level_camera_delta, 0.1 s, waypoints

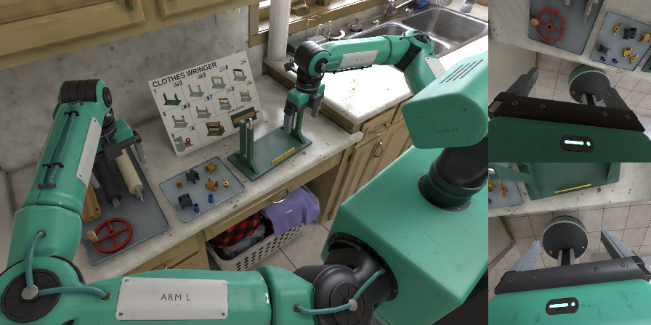R 174 597 732, 0 100 0, 78 0 63, 110. L -307 551 492, 0 100 0, 77 0 63, 110. Base. Camera 856, 0 73 68, 100 0 0

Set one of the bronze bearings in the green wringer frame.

R501500500500500500500 L501500500500500500500 B498502485
